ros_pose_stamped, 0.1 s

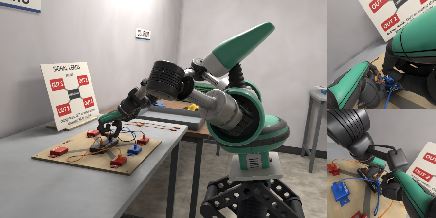R 513 52 76, 4 42 -91, 84 48 25, 0, tips 26 80 93, 21 105 125, 6 44 75, -10 40 66, -21 40 59. L 566 125 38, 9 -4 -100, -99 -10 -9, 0, tips 19 -36 107, 19 -54 108, 7 -45 62, -10 -43 56, -22 -42 50. Base. Camera 46 1324 419, 24 -95 -19, -96 -26 8
right_pose: {position: {x: 0.5131, y: 0.0516, z: 0.0762}, orientation: {x: -0.472, y: -0.855, z: -0.196, w: 0.086}}
right_gripper: {position: 0.0000}
right_thumb: {thumb_x: 0.0261, thumb_y: 0.0801, thumb_z: 0.0929}
right_index: {index_x: 0.0205, index_y: 0.1045, index_z: 0.1246}
right_middle: {middle_x: 0.0063, middle_y: 0.0438, middle_z: 0.0746}
right_ring: {ring_x: -0.0101, ring_y: 0.0403, ring_z: 0.0658}
right_little: {little_x: -0.0214, little_y: 0.0396, little_z: 0.0592}
left_pose: {position: {x: 0.5656, y: 0.1252, z: 0.0378}, orientation: {x: -0.740, y: 0.671, z: -0.047, w: 0.016}}
left_gripper: {position: 0.0000}
left_thumb: {thumb_x: 0.0194, thumb_y: -0.0356, thumb_z: 0.1070}
left_index: {index_x: 0.0190, index_y: -0.0539, index_z: 0.1082}
left_middle: {middle_x: 0.0065, middle_y: -0.0450, middle_z: 0.0623}
left_ring: {ring_x: -0.0100, ring_y: -0.0432, ring_z: 0.0556}
left_little: {little_x: -0.0219, little_y: -0.0418, little_z: 0.0504}
base: {forward: 0.0000, left: 0.0000, turn_left: 0.000}

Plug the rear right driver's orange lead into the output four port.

right_pose: {position: {x: 0.5133, y: 0.0687, z: 0.0687}, orientation: {x: -0.473, y: -0.855, z: -0.195, w: 0.085}}
right_thumb: {thumb_x: 0.0266, thumb_y: 0.0837, thumb_z: 0.0878}
right_index: {index_x: 0.0206, index_y: 0.1061, index_z: 0.1244}
right_middle: {middle_x: 0.0066, middle_y: 0.0431, middle_z: 0.0737}
right_ring: {ring_x: -0.0101, ring_y: 0.0403, ring_z: 0.0659}
right_little: {little_x: -0.0214, little_y: 0.0395, little_z: 0.0592}
left_pose: {position: {x: 0.5643, y: 0.1284, z: 0.0383}, orientation: {x: -0.740, y: 0.671, z: -0.047, w: 0.015}}
left_gripper: {position: 0.0006}
left_thumb: {thumb_x: 0.0225, thumb_y: -0.0577, thumb_z: 0.0931}
left_index: {index_x: 0.0239, index_y: -0.0329, index_z: 0.0896}
left_middle: {middle_x: 0.0065, middle_y: -0.0450, middle_z: 0.0622}
left_ring: {ring_x: -0.0101, ring_y: -0.0434, ring_z: 0.0555}
left_little: {little_x: -0.0216, little_y: -0.0418, little_z: 0.0503}
